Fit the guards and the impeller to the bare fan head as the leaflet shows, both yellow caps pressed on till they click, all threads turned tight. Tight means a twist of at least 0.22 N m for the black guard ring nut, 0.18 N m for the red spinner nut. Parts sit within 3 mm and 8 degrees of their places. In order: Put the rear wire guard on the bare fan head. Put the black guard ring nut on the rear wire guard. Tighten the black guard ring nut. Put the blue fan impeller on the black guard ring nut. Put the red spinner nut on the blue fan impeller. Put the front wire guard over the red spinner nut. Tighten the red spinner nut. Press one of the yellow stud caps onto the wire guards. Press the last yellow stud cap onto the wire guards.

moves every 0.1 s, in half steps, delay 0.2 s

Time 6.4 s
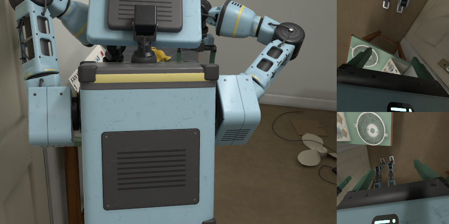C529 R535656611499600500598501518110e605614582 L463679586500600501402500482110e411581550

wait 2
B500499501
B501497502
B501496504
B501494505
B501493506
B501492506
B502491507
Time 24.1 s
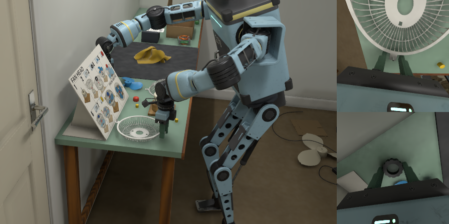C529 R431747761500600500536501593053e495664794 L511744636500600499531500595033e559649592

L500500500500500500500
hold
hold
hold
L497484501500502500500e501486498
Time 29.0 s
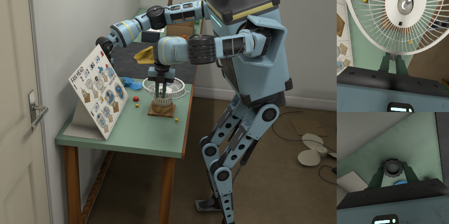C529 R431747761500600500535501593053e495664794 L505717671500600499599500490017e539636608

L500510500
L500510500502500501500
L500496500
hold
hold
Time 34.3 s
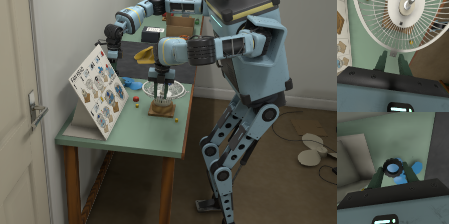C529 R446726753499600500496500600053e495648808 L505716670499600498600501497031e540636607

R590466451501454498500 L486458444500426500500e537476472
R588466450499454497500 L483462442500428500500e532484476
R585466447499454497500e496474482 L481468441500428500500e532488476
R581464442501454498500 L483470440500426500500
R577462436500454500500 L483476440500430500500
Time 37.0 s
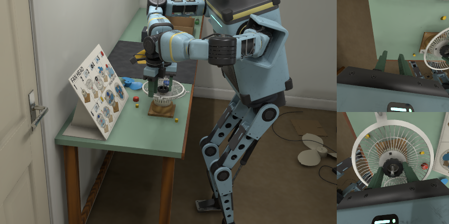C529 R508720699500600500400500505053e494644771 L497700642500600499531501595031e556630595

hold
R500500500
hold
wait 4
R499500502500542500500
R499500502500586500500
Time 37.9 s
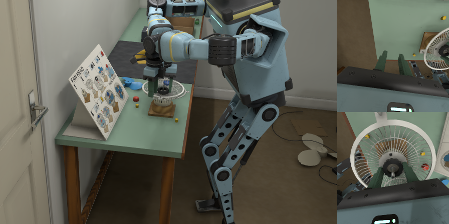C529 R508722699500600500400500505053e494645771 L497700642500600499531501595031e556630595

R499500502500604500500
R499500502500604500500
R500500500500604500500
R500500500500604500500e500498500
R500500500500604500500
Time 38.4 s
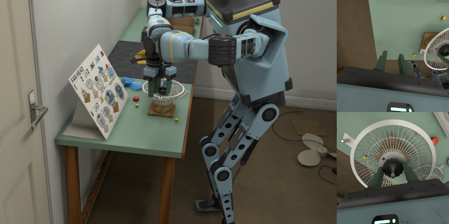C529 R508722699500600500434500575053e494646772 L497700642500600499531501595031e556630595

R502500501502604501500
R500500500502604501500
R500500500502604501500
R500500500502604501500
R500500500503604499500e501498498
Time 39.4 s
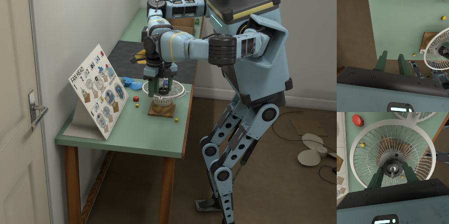C529 R508722699500600500594500533053e494648772 L497700642500600499531501595031e556630595

R500500500500604500500e500502500
R498500499500604500500
R498500499500604500500
R498500499500604500500
R498500499502604501500
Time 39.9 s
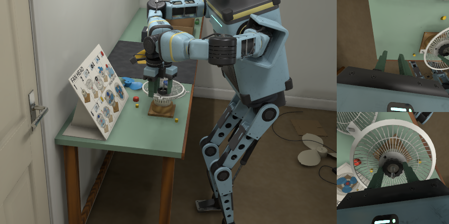C529 R508722699501600500581500441053e494649773 L497700642500600499531501595031e556630595

R498500499502606501500e500502500
R498500499502604501500
R497500501502604501500
R497500501502604501500
R499500502502606501500e500504500
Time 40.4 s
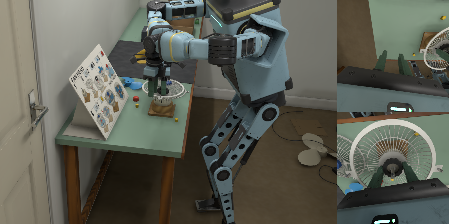C529 R508722699501600500496500400053e495651773 L497700642500600499531501595031e556630595

R499500502502598501513
R499500502502564501500
R500500500501530498500
hold
R500500500500502500500
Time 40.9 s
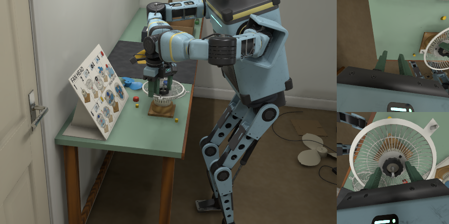C529 R508722699500600500427500432066e495653774 L497700642500600499531501595031e556630595

hold
hold
R500500500500454500500
R500500500500408500500
R500500500500390500500
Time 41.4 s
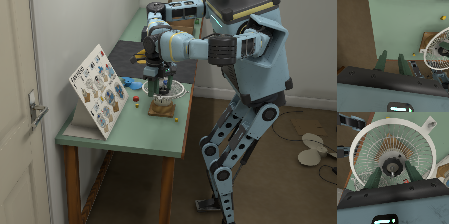C529 R508722699501600500428500431066e495653774 L497700642500600499531501595031e556630595

R500500500500388500500
R500500500500388500500e499486497
R500500500498390499500
R500500500498390499500
R500502500500390500500
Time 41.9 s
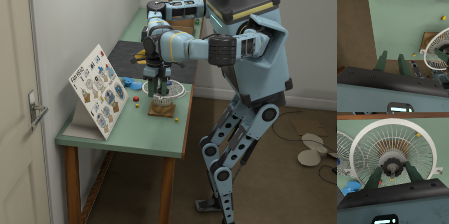C529 R508722699500600500522500402066e494651773 L497700642500600499531501595031e556630595

R500500500500390500500
R500500500500388500500
R500500500498388499500
R502500501498390499500
R499500502500390500500e499488497
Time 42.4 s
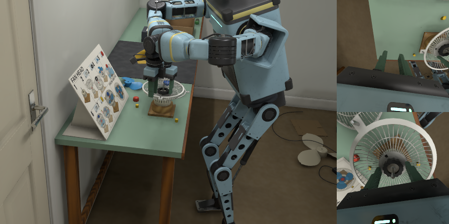C529 R508722699500600500595500469066e494650772 L497700642500600499531501595031e556630595

R500500500500390500500
R501500498500390500500
R500500500500390500500
R499500502500388500500
R500500500499390497500
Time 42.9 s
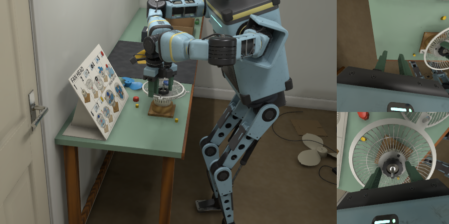C529 R508722699500600500575500566066e494648772 L497700642500600499531501595031e556630595

R500500500499390497500
R500500500500390500500
R500500500500390500500
R500500500500390500500e501490498
R500500500498388499500
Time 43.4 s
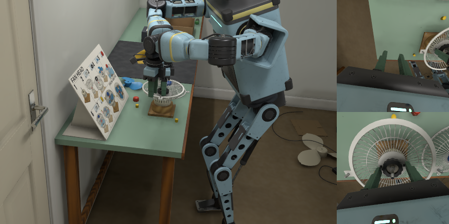C529 R508722699500600500482500598066e494647772 L497700642500600499531501595031e556630595

R500498500498388499500
R500500500500390500500
R500500500500398500460
R500500500500440500460
R499500502500492500460
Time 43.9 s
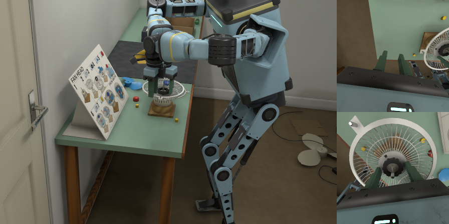C529 R508722699501600500406501535065e494646772 L497700642500600499531501595031e556630595

R500500500500548500490
R500500500502590501490e501498498
R500500500502606501490
R500500500502608501500
R499500502502610501500
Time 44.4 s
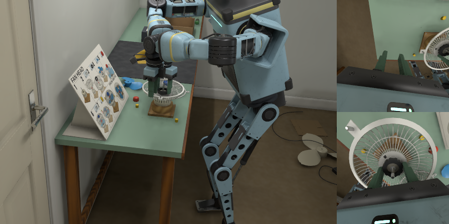C529 R508722699501600500419501559052e494646772 L497700642500600499531501595031e556630595

R499500502502610501500
R499500502502610501500e499498497
R499500502502608501500
R499500502502608501500
R499500502502610501500
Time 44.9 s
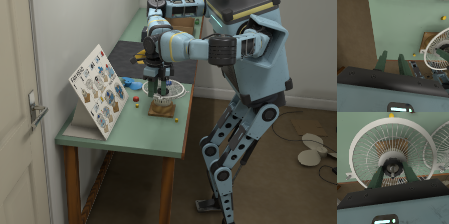C529 R508722699501600499509501600052e494647772 L497700642500600499531501595031e556630595

R499500502503610499500
R499500502503610499500e502500496
R498500504503610499500
R498500504503608499500
R500500504503610499500
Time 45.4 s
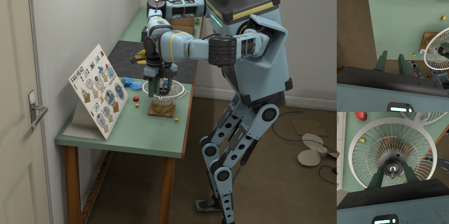C529 R508723699500600499590500544052e494648773 L497700642500600499531501595031e556630595

R501500503503610499500
R501500503504608497500e501502498
R501500503501608498500
R501500503501610498500
R501500503501610498500
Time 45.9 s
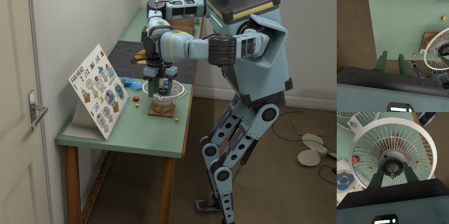C529 R508723699500600500585500447052e494650772 L497700642500600499531501595031e556630595

R501500503501610498500
R501500503501610498500e499504502
R501500503501608498500
R501500503500608500500
R502500501502610501500
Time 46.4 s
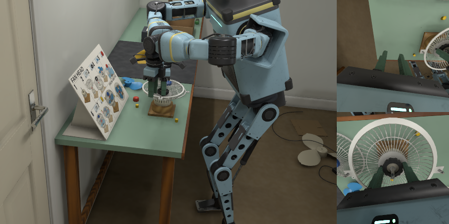C529 R508723699500600500498500400052e495652773 L497700642500600499531501595031e556630595

R502500501502604501514
R502500501500568500500
R500500500500530500500
hold
R500500500500502500500
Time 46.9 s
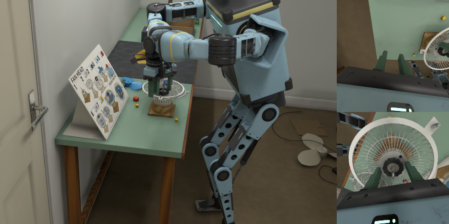C529 R508723699500600500426500433066e495654774 L497700642500600499531501595031e556630595

hold
hold
R500500500500454500500
R501500498500408500500
R501500498500390500500e500484496
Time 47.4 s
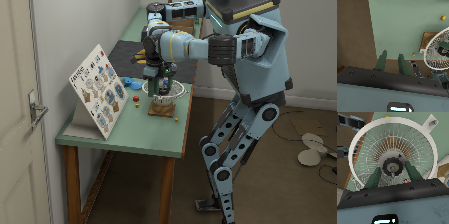C529 R508723700500600500427500431066e495654774 L497700642500600499531501595031e556630595

R500500500501388498500
R500500500501388498500
R500502500498390499500
R500500500498390499500
R499500502500390500500
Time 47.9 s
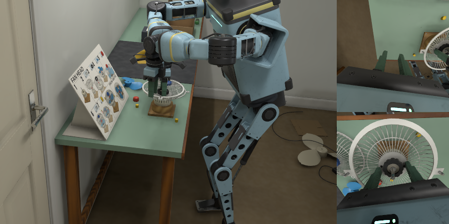C529 R508723699501600501521500402066e495652773 L497700642500600499531501595031e556630595

R500500500500388500500
R500500500498388499500
R500498500498390499500
R500498500500390500500e499486497
R500500500500388500500
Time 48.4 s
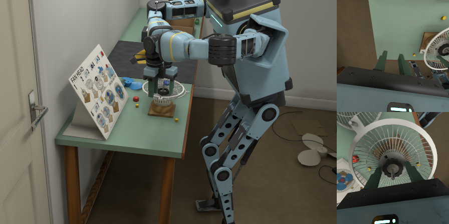C529 R508723699501600500595499468066e495650773 L497700642500600499531501595031e556630595

R500502500498388499500
R500500500498390499500
R500498500500390500500
R500500500500390500500
R498500499500390500500
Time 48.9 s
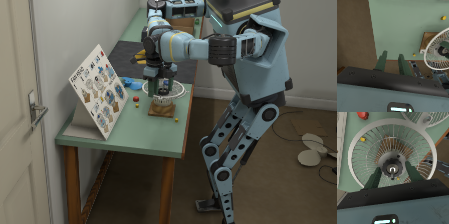C529 R508723699501600500575500566066e494648772 L497700642500600499531501595031e556630595

R498500499500388500500
R500500500500388500500
R502500501500390500500
R500500500501390498500
R500500500501390498500e499490497
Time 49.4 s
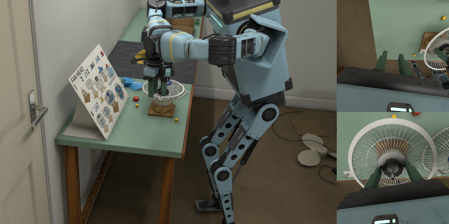C529 R508723699500600500482500598066e494647772 L497700642500600499531501595031e556630595

R500500500498390499500
R500500500498388499500
R500500500500398500460
R500500500500440500460
R500500500500492500460
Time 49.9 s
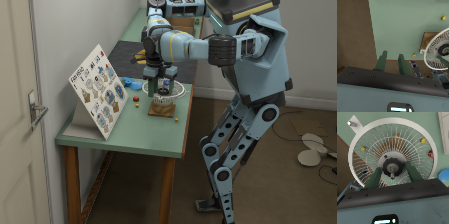C529 R508723699501600500406501535066e494646772 L497700642500600499531501595031e556630595

R500500500500548500490
R500500500500588500490
R500500500500606500490e501498498
R500500500502610501500
R498500499502610501500
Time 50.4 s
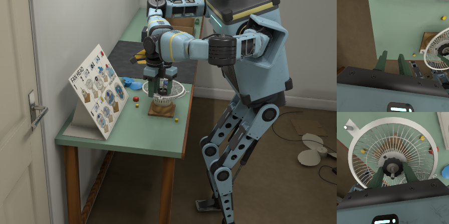C529 R508723699501600500419501559051e494647772 L497700642500600499531501595031e556630595

R497500501502608501500
R497500501502608501500
R497500501502610501500
R499500502502610501500e501500498
R499500502503610499500
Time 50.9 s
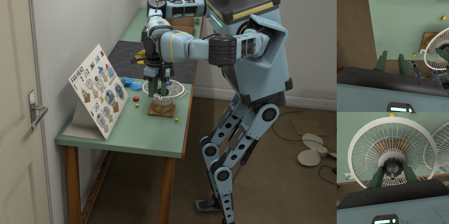C529 R508723699501600499508501600051e494648772 L497700642500600499531501595031e556630595

R499500502503608499500
R498500504503610499500
R498500504503610499500e500500500
R498500504503610499500
R500500504503610499500
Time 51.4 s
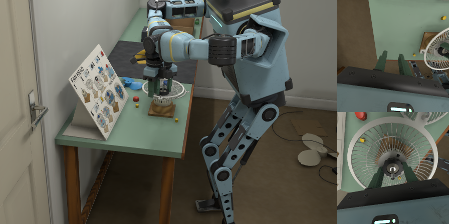C529 R508723699500600499590500545051e494649772 L497700642500600499531501595031e556630595

R500500504503610499500
R500500504503608499500
R500500504501610498500
R501500503501610498500e500502500
R501500503501610498500
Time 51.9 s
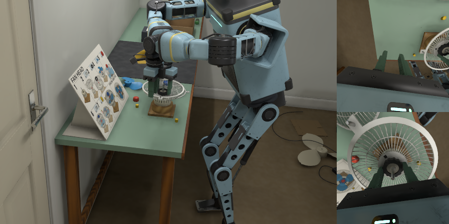C529 R508723699500600499585500447051e494650773 L497700642500600499531501595031e556630595

R501500503501610498500
R501500503501608498500
R501500503501608498500
R501500503501610498500e499506502
R502500501501610498500
